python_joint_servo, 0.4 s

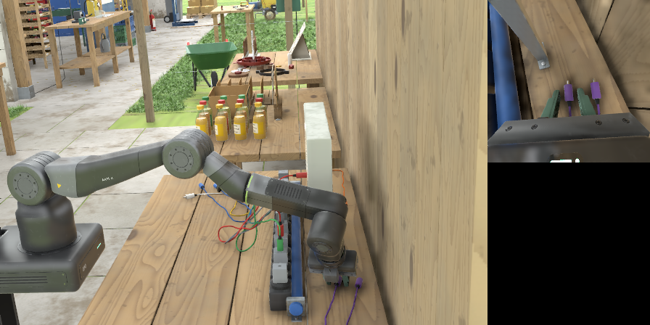R joints 13 86 16 36 79 -97, 821 -92 16, 13 56 -82, 97 -23 0, 33. Torso joints 503. Base. Camera 742 -1509 794, -9 95 -31, 100 7 -7
arm.servo_j([0.219, 1.502, 0.283, 0.626, 1.387, -1.686])
arm.gripper.move(0.033)
torso.move(0.503)
base.move(0.000, 0.000, 0.000)

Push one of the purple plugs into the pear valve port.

arm.gripper.move(0.000)
